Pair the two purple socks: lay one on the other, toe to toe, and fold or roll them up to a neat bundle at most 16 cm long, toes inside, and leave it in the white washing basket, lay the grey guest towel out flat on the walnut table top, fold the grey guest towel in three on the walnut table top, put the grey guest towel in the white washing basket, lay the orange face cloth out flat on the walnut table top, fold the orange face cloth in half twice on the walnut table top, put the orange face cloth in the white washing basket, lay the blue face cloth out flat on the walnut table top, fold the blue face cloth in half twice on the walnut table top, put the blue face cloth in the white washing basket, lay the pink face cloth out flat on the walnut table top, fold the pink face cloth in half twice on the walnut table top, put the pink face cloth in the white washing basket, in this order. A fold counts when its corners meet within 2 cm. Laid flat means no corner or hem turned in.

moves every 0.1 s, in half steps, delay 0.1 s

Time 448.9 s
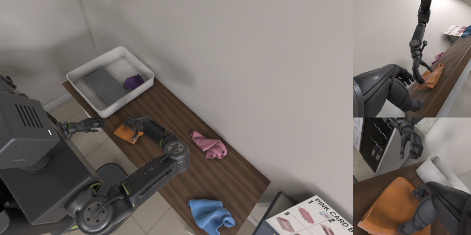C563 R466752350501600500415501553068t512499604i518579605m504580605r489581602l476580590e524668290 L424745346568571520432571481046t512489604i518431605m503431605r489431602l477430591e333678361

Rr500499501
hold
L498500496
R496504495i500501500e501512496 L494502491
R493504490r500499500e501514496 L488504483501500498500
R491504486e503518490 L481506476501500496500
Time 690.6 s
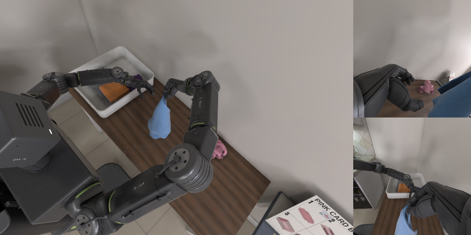C563 R509655349452583473463508593000t511534605i518544606m503544606r489538602l477540592e523609268 L489713388552523418416500447045t513489605i518433605m504432605r489431602l477430592e379694380

hold
hold
hold
hold
hold
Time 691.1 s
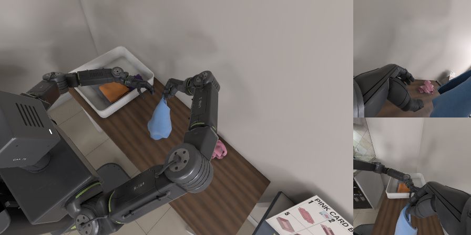C563 R509655349452583473463509593000t511534605i518544606m503544606r489538602l477540592e523609268 L489713388552523418416500447045t513489605i518433605m504432605r489431602l476430592e379694380

hold
hold
hold
hold
hold
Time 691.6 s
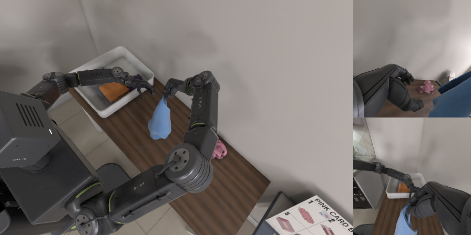C563 R509655349452583473463509593000t511534605i518544606m503544606r489538602l477540592e523609268 L489713388552523418416500447045t513489605i518433605m504432605r489431602l476430592e379694380

hold
hold
hold
hold
L506498492500504500500t500499500m500501500r500501500l500501500
L515500486500508500500t500498500i500502500m500502500r500502500
